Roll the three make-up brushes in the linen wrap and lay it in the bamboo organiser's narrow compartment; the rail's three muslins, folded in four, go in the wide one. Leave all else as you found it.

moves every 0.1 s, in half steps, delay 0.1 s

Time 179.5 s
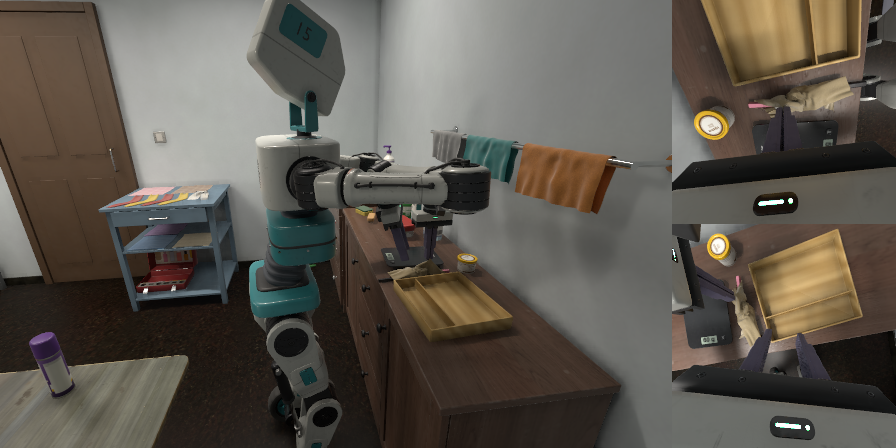C520 R553608463532594509478517404046e561538388 L583630500500600501401500487002e532556555

L499494494
hold
hold
L500500500
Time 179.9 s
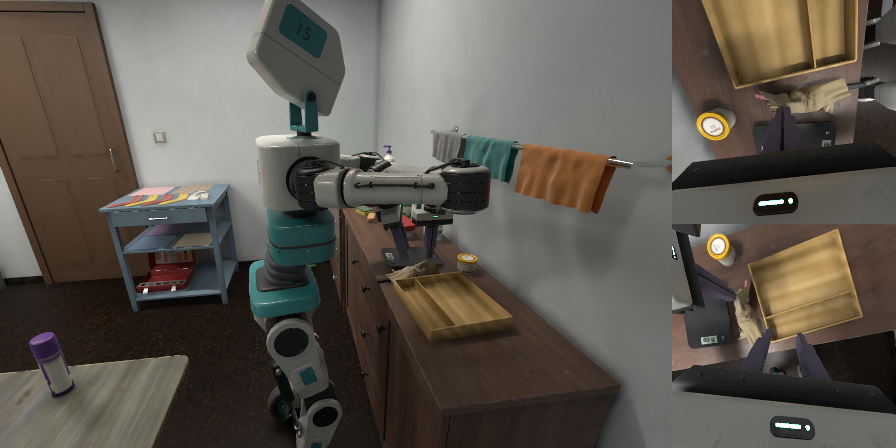C520 R553608463532594509478517404046e561538388 L582629499500600501401500487002e533555555

hold
hold
L506498499500500498500
L512494497501500492500
L518490498501500488500
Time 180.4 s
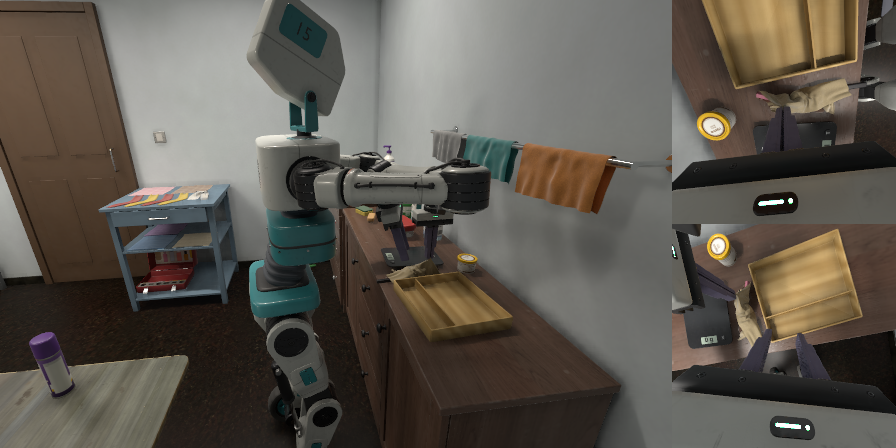C520 R553608463532594509478517404046e561538388 L583628499501600501401501487002e533555555

L522488498502500486500
L524486499502500484500
L526484499502500482500
L525484497502500484500
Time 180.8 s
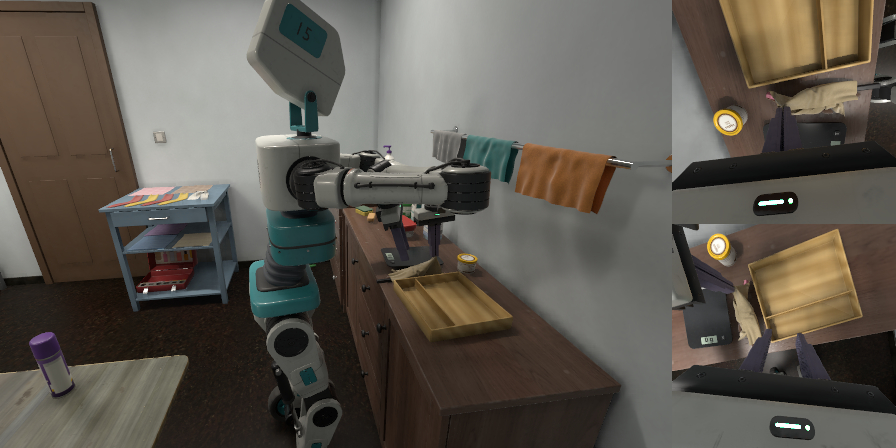C520 R553608463532594509478517404046e561538388 L588625499513599502402513487002e533553556

L522482498502500486500
L520482498502500486500
L518480498502500486500
L518480500502500486500
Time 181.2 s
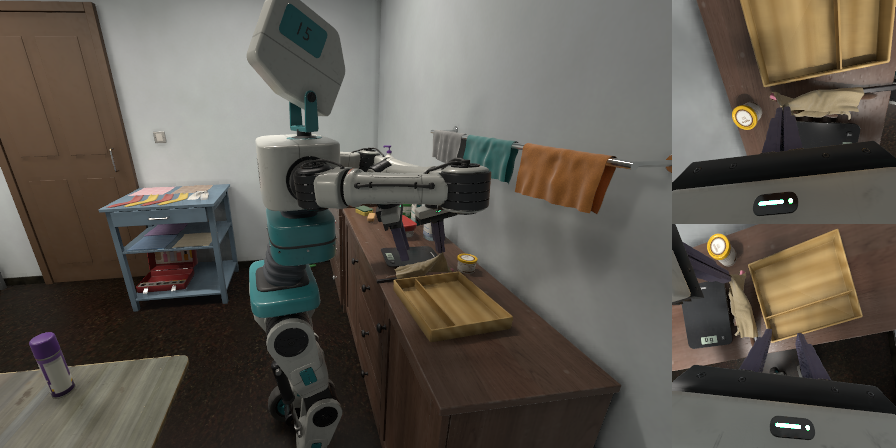C520 R553608463532594509478517404046e561538388 L593622498524597503404524487002e533551556

L518478500501500488500
L516478500501500488500
L516478498501500488500
L512482499503500490500
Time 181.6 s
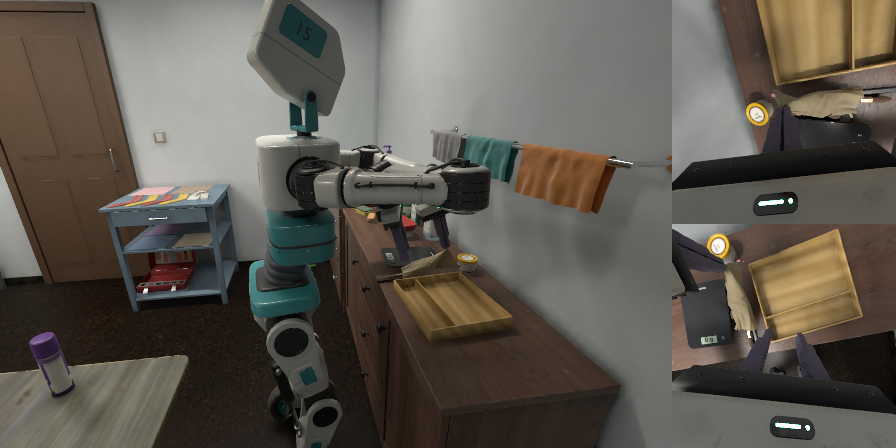C520 R553608463532594509478517404046e561538388 L597617498533594505407533487002e533548557

L508486499501500494500
L504494500500500496500
hold
hold
